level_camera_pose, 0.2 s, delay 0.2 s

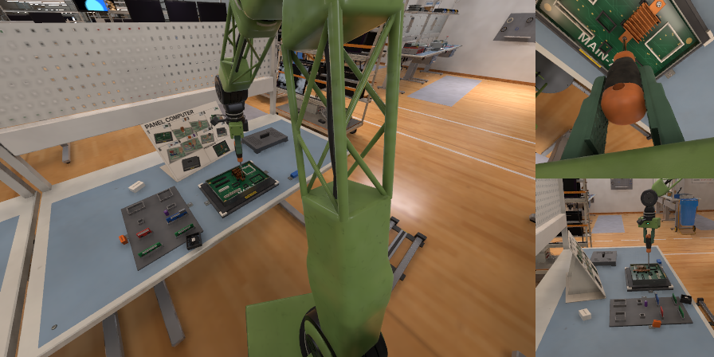R -120 411 637, 0 100 1, -17 -1 99, 31. Base. Camera 618, 0 66 75, 100 0 0
R470603409500600501483499599031 B500500500

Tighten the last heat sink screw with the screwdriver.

R470603409500600500497500600021
